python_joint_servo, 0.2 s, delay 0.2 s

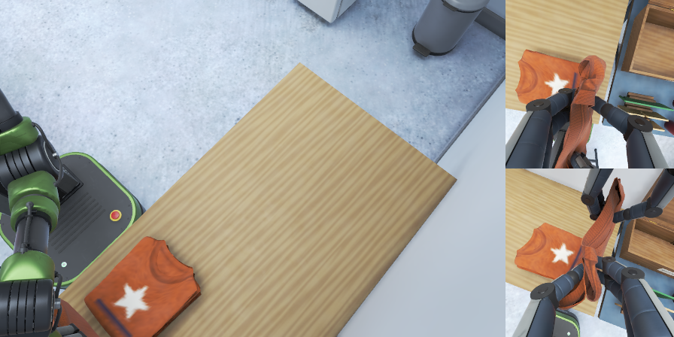R joints -13 2 130 37 -101 78, 520 -56 270, 65 12 -75, 40 -89 20, 2, tips 0 -10 147, 12 8 148, -12 9 147. L joints -23 33 91 30 -93 126, 626 -60 273, 17 1 -98, 11 -99 1, 3, tips 0 8 143, 12 -13 145, -12 -12 146. Torso joints 665. Base. Camera 830 215 1102, -23 26 -94, 74 67 1
right.servo_j([-0.230, 0.031, 2.270, 0.648, -1.756, 1.358])
right.gripper.move(0.002)
right.move_thumb(0.000, -0.010, 0.147)
right.move_index(0.012, 0.008, 0.148)
right.move_middle(-0.012, 0.009, 0.147)
left.servo_j([-0.405, 0.575, 1.592, 0.522, -1.628, 2.202])
left.gripper.move(0.003)
left.move_thumb(0.000, 0.008, 0.143)
left.move_index(0.012, -0.013, 0.145)
left.move_middle(-0.012, -0.012, 0.146)
torso.move(0.665)
base.move(0.000, 0.000, 0.000)

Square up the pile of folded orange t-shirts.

right.servo_j([-0.329, 0.031, 2.232, 0.573, -1.699, 1.383])
right.gripper.move(0.000)
right.move_thumb(0.000, 0.010, 0.137)
right.move_index(0.012, -0.008, 0.141)
right.move_middle(-0.012, -0.006, 0.141)
left.servo_j([-0.342, 0.525, 1.632, 0.575, -1.632, 2.162])
left.gripper.move(0.000)
left.move_thumb(0.000, -0.001, 0.139)
left.move_index(0.012, -0.003, 0.142)
left.move_middle(-0.012, -0.003, 0.142)
